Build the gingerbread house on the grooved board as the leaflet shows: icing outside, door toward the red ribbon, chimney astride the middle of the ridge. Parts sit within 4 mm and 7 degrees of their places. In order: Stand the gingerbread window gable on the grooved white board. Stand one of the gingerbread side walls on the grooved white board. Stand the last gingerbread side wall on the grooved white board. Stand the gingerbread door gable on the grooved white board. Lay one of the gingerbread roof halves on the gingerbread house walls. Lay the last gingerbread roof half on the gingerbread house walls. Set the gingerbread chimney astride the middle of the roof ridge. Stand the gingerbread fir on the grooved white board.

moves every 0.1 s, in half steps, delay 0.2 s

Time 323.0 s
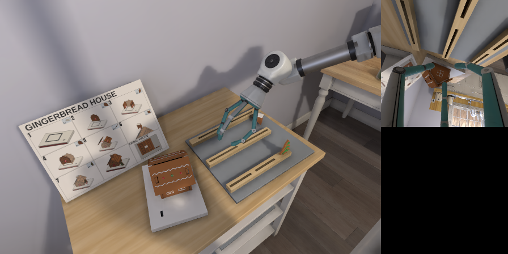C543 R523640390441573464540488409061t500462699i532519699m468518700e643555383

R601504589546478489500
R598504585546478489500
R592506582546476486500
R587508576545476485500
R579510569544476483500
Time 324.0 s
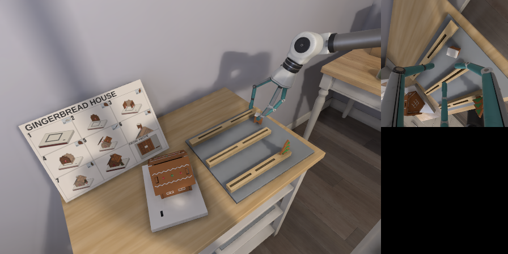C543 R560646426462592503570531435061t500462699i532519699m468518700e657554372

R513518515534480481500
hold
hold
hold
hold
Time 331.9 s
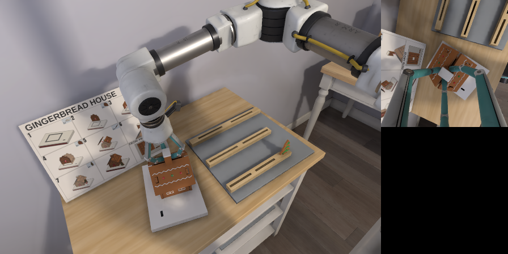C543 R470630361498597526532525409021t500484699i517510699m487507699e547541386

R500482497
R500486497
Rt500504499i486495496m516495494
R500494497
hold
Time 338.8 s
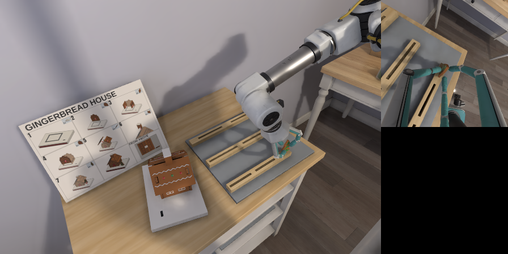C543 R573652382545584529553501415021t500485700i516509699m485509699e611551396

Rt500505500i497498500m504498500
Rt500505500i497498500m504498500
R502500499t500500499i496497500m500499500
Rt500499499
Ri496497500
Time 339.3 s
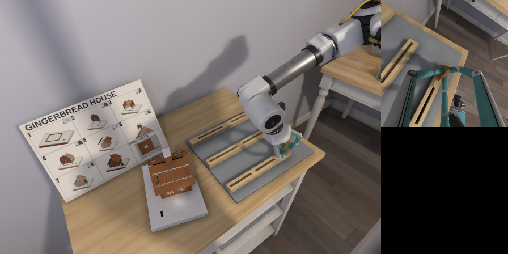C543 R574655383545584529553501415011t500490700i511507700m490507700e612552395

R500498497t500508498i493495497m508495497
R500492497t500522491i477486488m526485488
R500486497t500534484i463477477m539477477
R500476497t500537481i462474474m537475475
R499468496m538475474
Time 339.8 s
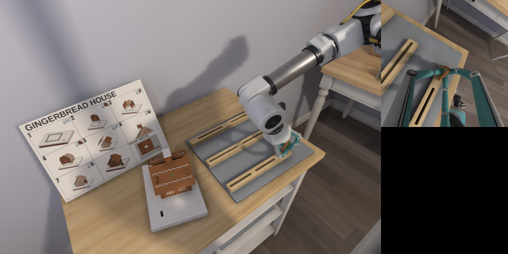C543 R575654383545584529553501415001t500492698i504506698m496505697e613552395

R497464497t500535483i464473475
R499464496t500534483
R500474497i464472475
R500484497502500499500
hold
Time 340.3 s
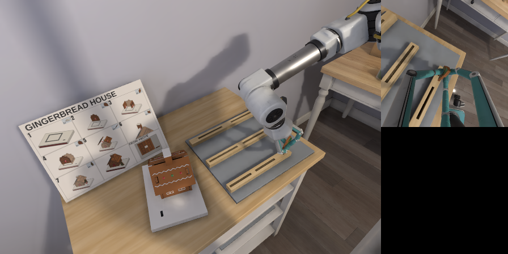C543 R574649383545584529553501415001t500492697i504506698m497506697e615550395

hold
hold
Ri464471475
R499484496501504502500
R496462495501510504500
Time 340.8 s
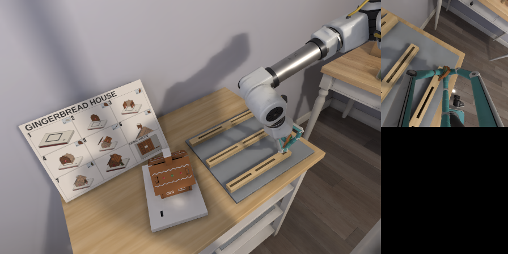C543 R574648383546584530553502415001t500492697i505505698m497506697e614550395

R485434492502520509500
R467412484503530513500e515464495
R445406473503540516500i465470475
R423410463504546517500
R405428455504548517500
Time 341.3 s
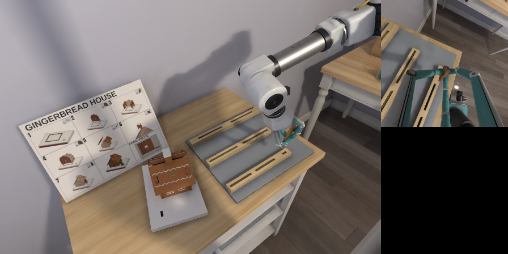C543 R570636381544586525540506409001t500492697i505505698m498506697e616545394

R394444449503548516500
R388458447502548514500t499534483i460474473m531475477e411484511
R385470444502550514500i457477473m527477480e406488508
R382478443502550511500e403488505
R382486443502550511500i456478473
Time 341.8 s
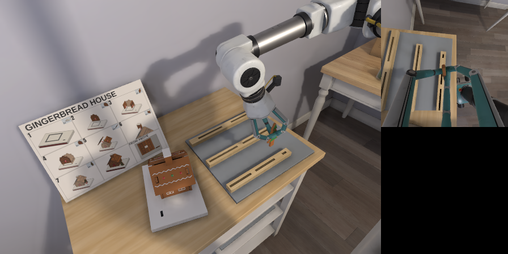C543 R550626371541591513507511401005t500492697i510501698m507505693e599541397

R382492443501550510500
R382498443501552510500
R384502442499552508500i455479473
R382506441501552507500
R384510442500550506500
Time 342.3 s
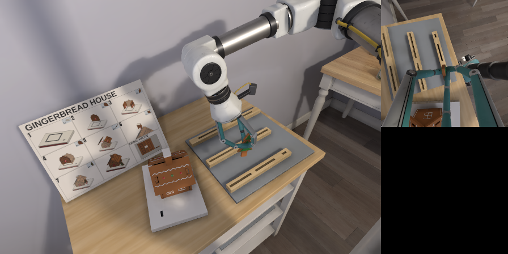C543 R526625360537593500472511405005t500492698i510501698m507505694e579541396

R382514443500550506500i454480473
R382516443498552504500
R385520444498552501500
R385524444498552501500t500534484i454481472
R385528444497552500500e419530467
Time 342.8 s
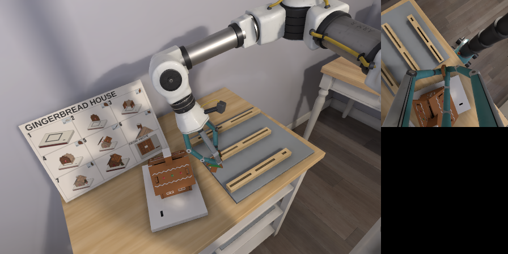C543 R503628349533594488441510420005t500492698i510501698m507505694e560546392

R386534445497552500500e418530463
R389540445497552497500i453482472
R390546447496550495500
R394554449496550495500
R403560452495548494500i452483472
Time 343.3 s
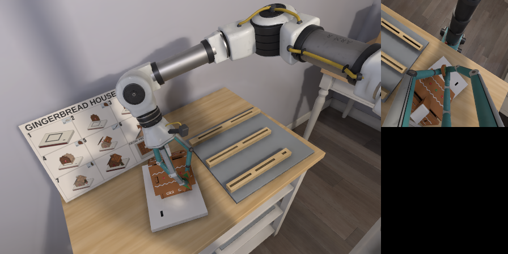C543 R480635337528593475417511445004t500492698i510501698m506505694e543552384

R416564459496546495500
R434564467498538494500
R456560477499530496500
R475546487497520497500t500533484i451484472
R488526492
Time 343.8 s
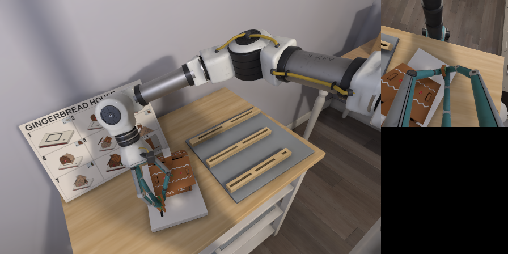C543 R463648329524590464405514472004t500492698i510501698m506505694e531562375

hold
hold
R500500497501500502500i451485471
hold
hold
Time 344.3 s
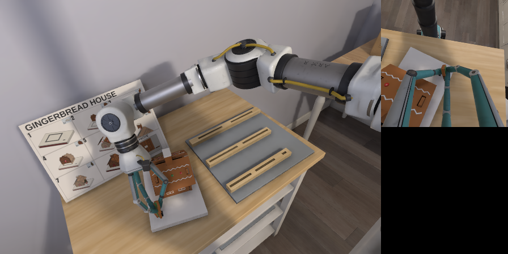C543 R462650328523590463404514475004t500492698i510502698m506505694e531565374

Rt500501502i490498498m492496504
Rt500504503i496501501m488498506
Rt500507503
Rt500510501
Rt500513497i496496499m495494501
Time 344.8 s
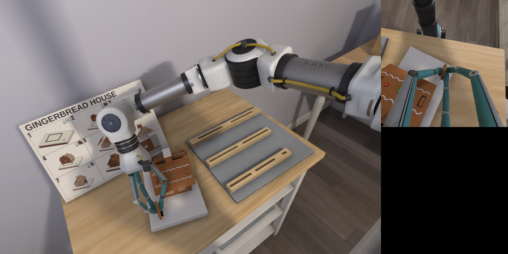C543 R462651329522590463404514475005t500490703i508506700m497506699e531565374

Rt500511495i494492498m493491501
Rt500503496i493488497m492487500
Rt500498496i494485495m493485498
Rt500499496i496484494m496487497
Rt500507495i500486495m502494497
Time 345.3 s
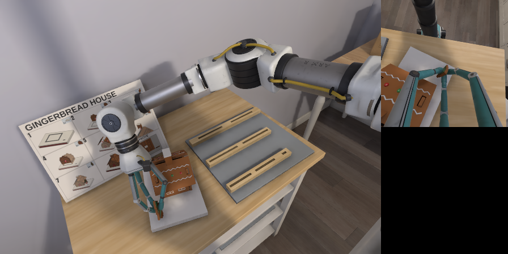C543 R462651329522590463404514475006t500485702i502502699m490498700e531565374

hold
hold
hold
R498498494504494499500
R496496493510488499500
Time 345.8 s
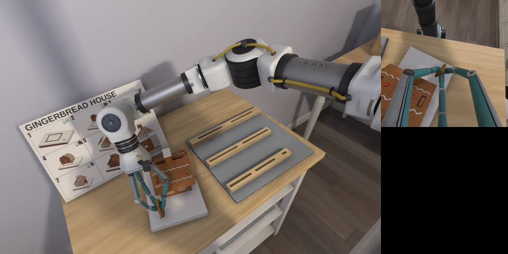C543 R462651329522590463404514475009t500482700i504498697m491496698e531565374

R492496488517480498500
R491496484523474496500
R489498481526468496500
R489498481527466495500
R490498482524470495500
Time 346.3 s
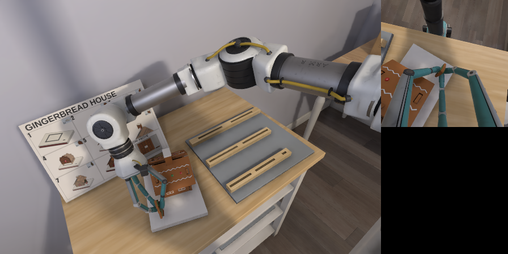C543 R461651328528593476408518465009t500482700i504498697m491496698e524561369

R492498488519476494500
hold
hold
R500498497503498500500
hold
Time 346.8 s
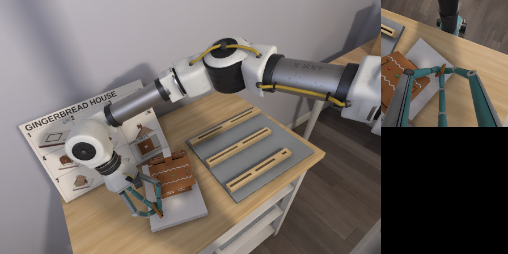C543 R460651327533594491415526454009t500482700i504498697m491496698e517558361

hold
hold
hold
hold
R502500496
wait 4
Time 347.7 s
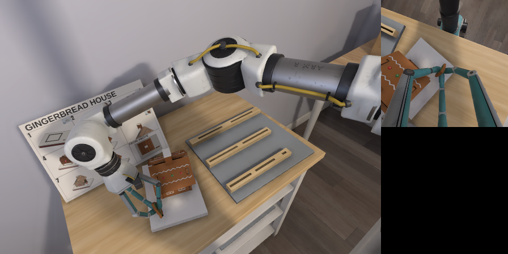C543 R460651327533594492415526454009t500482700i504498697m491496698e517558361

R500502500503504500500
R500506500503508500500
R500510500503510500500
R499510498
R500508497
R499504496
R497502497
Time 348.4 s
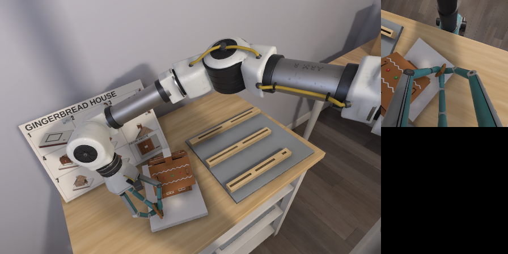C543 R460653327532594492413526458009t500482700i504498697m491496698e517559362

R496500495
R496500495500500503500
R499500496500502506500
R505498496498500510500
R509498498496500514500
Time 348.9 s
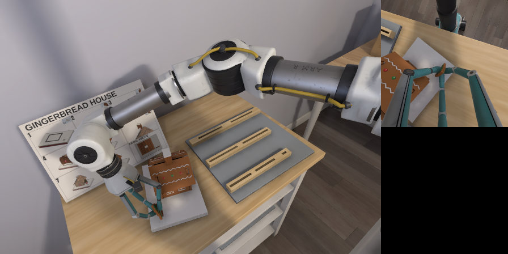C543 R460653327532594491413526458009t500482700i504497697m491496698e517559361

R514498498494498518500
R517498498493498519500t500513499i502508503m504510502
R515500505488500516500t500511500i504513505m507516503
R512504511481500511500t500510501i503514505m507516503
R506506516476502505500t500512500i503506503m507508501
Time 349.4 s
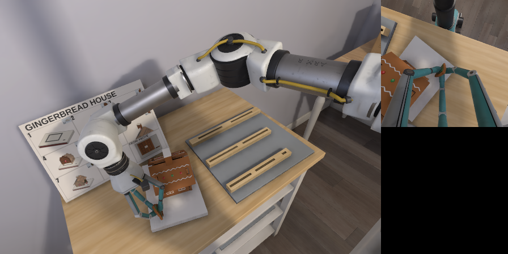C543 R461653327522597489411515457005t500488700i505504699m493504700e524557369

R502506517474502501500t500510499i499496500m500495499
Rt500502498i497491497m497489498
R498502504490500498500t500495497i495484495m495484496
Rt500493498i496480494m495484496
Rt500495497i495478493m496483495
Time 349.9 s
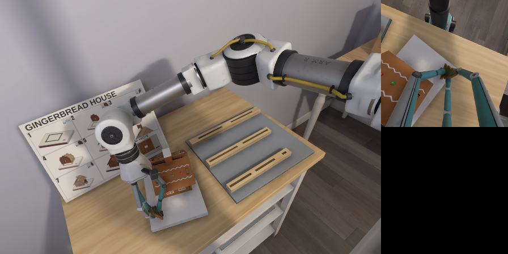C543 R462654329519595475410506456007t500494701i508510702m496510701e530562374

Rt500505496i493482493m495486497
Rt500518495i492490494m496493500
Rt500516497i491499497m498502504
hold
R500498497
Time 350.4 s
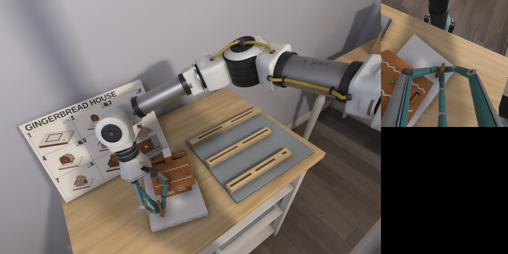C543 R462654329520594474410507456007t500484700i505499698m492498698e530563373

R500494497
R499488496503500497500i504502503m506506499
R496484493507500496500i506503504m509508498
R495484488513498491500t500510497i507501503m510508496
R493486485518498487500t500509498i502497501m507500497
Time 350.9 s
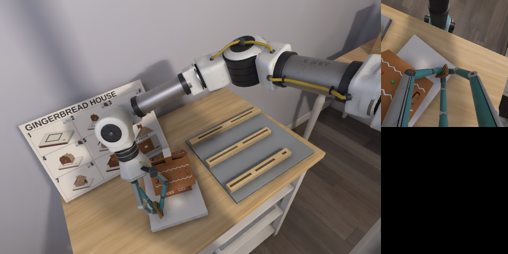C543 R462653329520595475410507456006t500489699i507505700m494506700e529562373

R490490485521498484500t500509498i497494498m501491498
R490492485524498485500t500510497i492491494m494484500
R491494487521498487500
R494494490516500491500i492495496m491489502
R498496491509500495500i490493496m489487503
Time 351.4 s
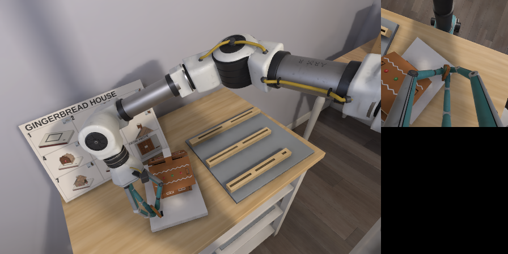C543 R461651327529595487412521457005t500492699i509506701m498508698e520558365

Ri489490495m490486502
Ri491485495m493485500
Ri494480495m501487496
Ri498480495m508490494
hold
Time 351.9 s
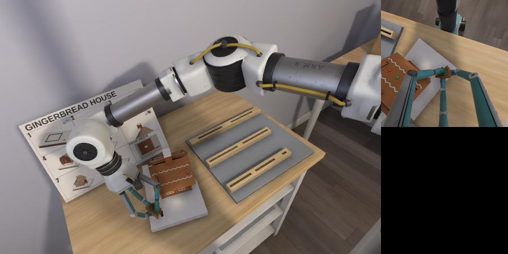C543 R460651327532594492413526458007t500490700i501506699m487500702e518557362

R502490499497494500500
R503478500491484502500
R506474500485472505500
R513482502482466507500
R515498503481464509500
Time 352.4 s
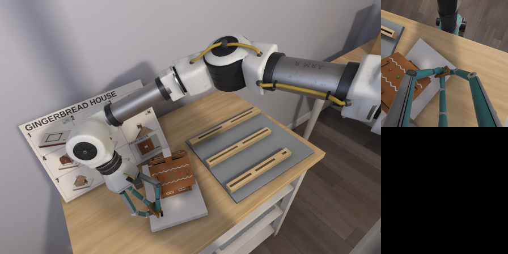C543 R460649327532594491415524453005t500488700i502504699m489500700e519557363

R513516502481464509500
R507522499484472506500
R503518497490482504500
hold
hold
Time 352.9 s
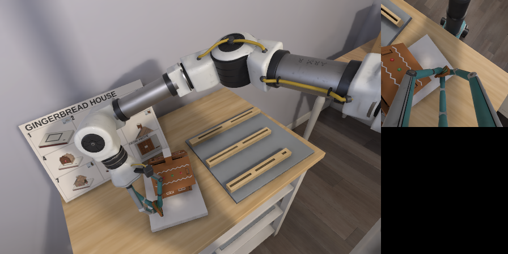C543 R463651328530594486427512432005t500488700i502504699m489500700e522559367

hold
hold
R499502498500504497500
R497506500498510494500
R496508501496514493500
R496510501496514493500
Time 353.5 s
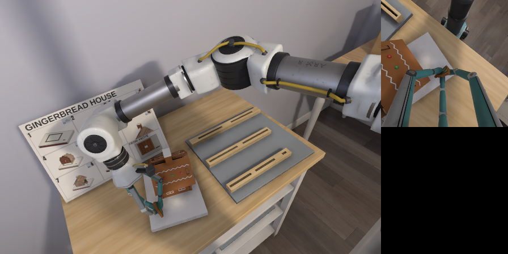C543 R462652328530594485427512432005t500488700i502504699m489500700e522560367

R497510500498510494500
R499510498
hold
R499504496
R496502495
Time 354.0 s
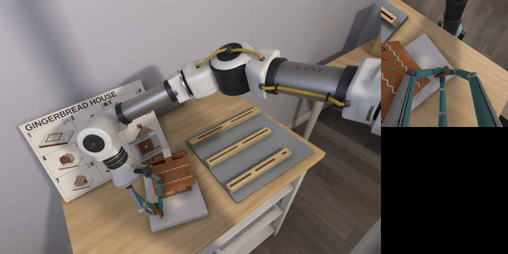C543 R462654328533593481424514437005t500488700i502504699m489500700e521563365

hold
R496500495500502503500
R499500496498502504500
R505500496498502510500
R510500496496500514500
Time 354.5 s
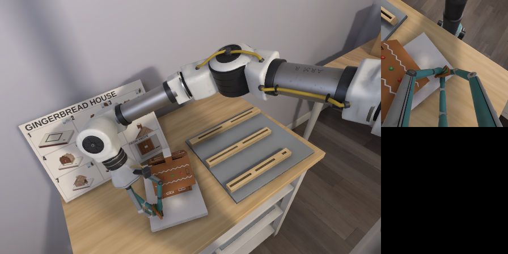C543 R461654328532593480423513438005t500488700i502504699m489499700e521563365

R514500498496498517500
R516500500493498519500
R514504504486500517500
R511506509479500513500
R506510513476500505500
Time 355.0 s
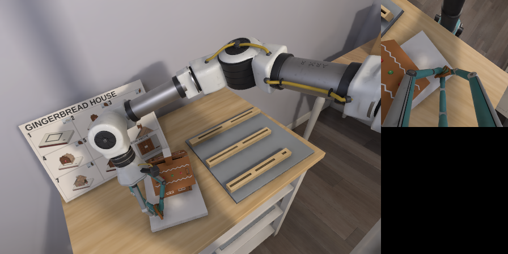C543 R463654327522595477423503437005t500488700i502504699m490500700e528562372

R502512514476500500500i505499501m507505499
R499514511482500497500i508499502m511508499
Ri509496502m513507498
Ri505489500m512497497
Ri499483497m507486496
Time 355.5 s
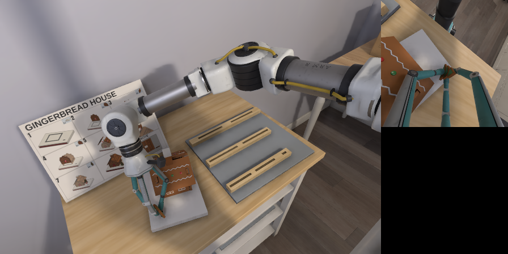C543 R463655329521591464422493437008t500496697i510509702m498513700e533568375

Ri494481495m502480496
hold
R502502496t500505499i486496495m504489497
R502500496t500514495i478493491m513488493
R502496496t500522490i472487486m521484488
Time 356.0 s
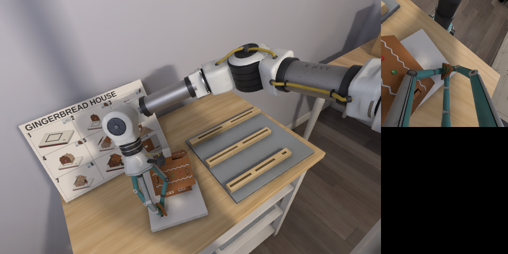C543 R463655330521591463422492437005t500491699i511503701m500507699e533568375

R502490496t500522491i474485487m522484488
R502486496t500519492i475483487m521479487
R500484497t500518493
R500488497
Ri472488487
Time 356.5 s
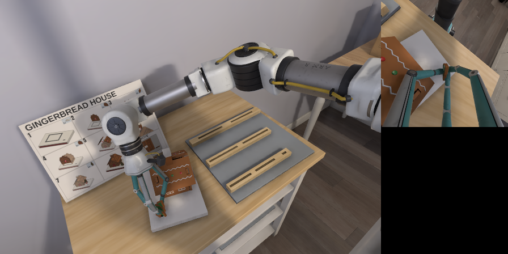C543 R463653329521591464422492437006t500492698i511501700m506506697e533567375

hold
hold
R504490489505490512500
R508484482507480523500
R510480478510470533500t500520492i472490488m515482489
R511480480513466536500
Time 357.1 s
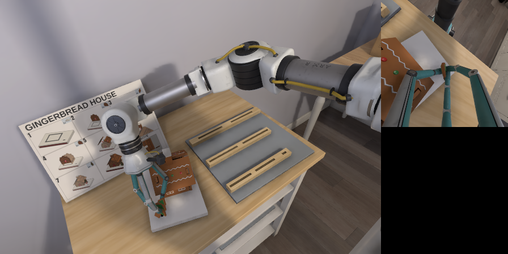C543 R463652329518592466425490434006t500492698i512501700m507506697e534565377

R510484484515464535500
R507484486515464535500
R508488488516462534500
R508488488518462532500
R508490491519462531500
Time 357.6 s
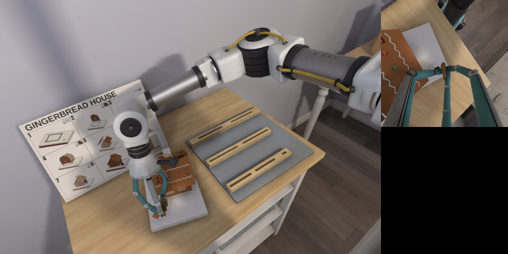C543 R464650327503597476444482419006t500492698i511501700m507506697e541560382

R508490491519462528500
R506492492522460526500
R508492493524460524500
R506494492525460523500
R506494492525460523500t499521491i472491488
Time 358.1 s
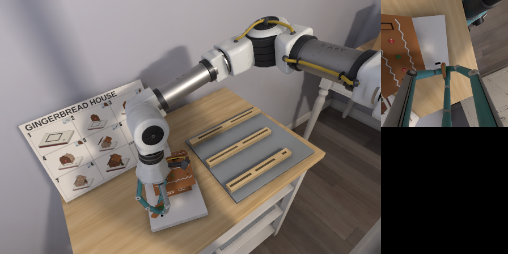C543 R464648326488598488472485405006t500492698i512501700m507506697e544555384

R506496495526458520500
R506496495527458519500e496468498
R505496496529458515500
R506498495530458513500
R505498496530458511500
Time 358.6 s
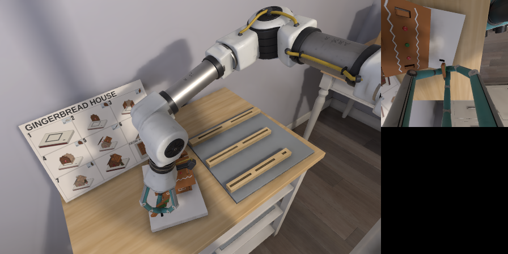C543 R465648326475597500501500400006t500492698i511501700m507506697e544549384

R506500498531458508500
R506500498531458505500
R503500497531458502500
R503502497531458499500t499521491i472492489
R503502497533458498500e469470477
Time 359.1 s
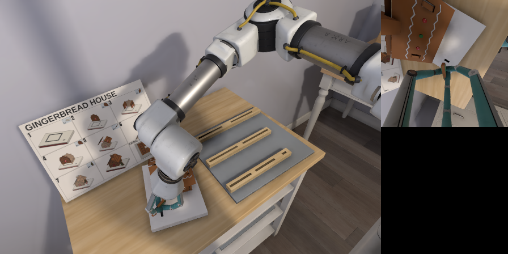C543 R465648327467594511528521406006t500492698i511501700m507506697e540544382

R503504497533458495500
R502504499533458492500
R502508499532460491500
R500506500532460488500
R500506500531460487500
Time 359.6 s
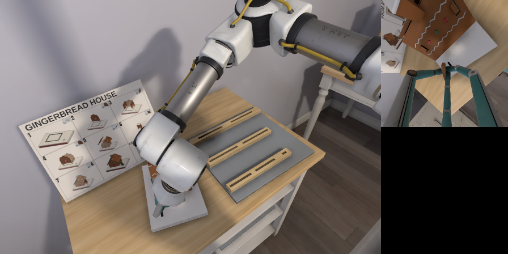C543 R466649328465591522556539427006t500492698i511502701m507506697e533538376

R500506497531460484500e464474465
R502510499530460482500
R499512498530460482500
R499514498528460481500
R499516498525462481500
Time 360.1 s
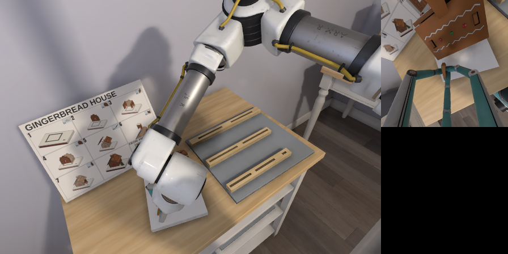C543 R466650329467589531577545455006t500492698i511502701m507506697e526534369

R499512498519472486500
Rt499522490i472493489
hold
hold
hold
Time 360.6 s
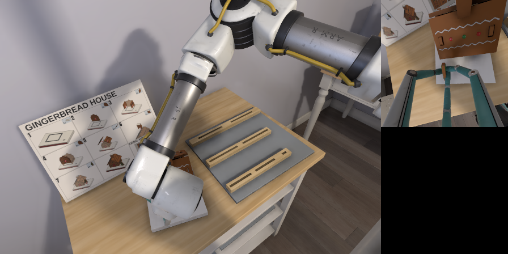C543 R466653329468588536587542474006t500493698i511502701m507507697e522533364

R500502500500502497500
R500504500500502494500
R498508501502502493500
R497508500502502493500e491502489
R499508498
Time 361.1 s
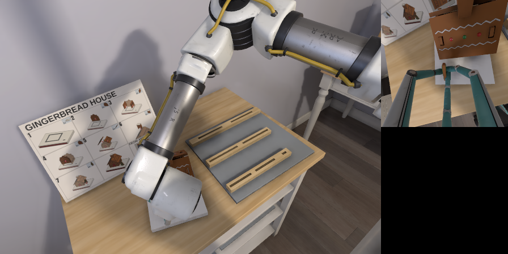C543 R466653330471588537588540474006t500493697i511502701m507507697e521534364

R499508498
R500506497502500499500
R502506499
hold
R504502499
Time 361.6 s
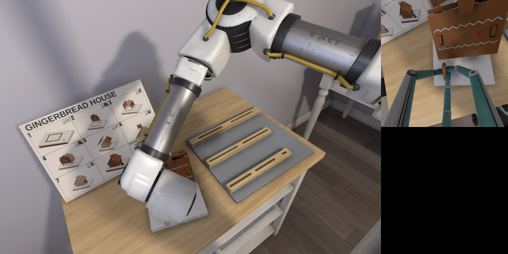C543 R466655330473589538589538474006t500493697i511502701m507507697e520534362

R504500499500502497500
R504500499502502496500
R499500498502502490500
R493500498504498486500t499521491i474491490
R487500498506498482500
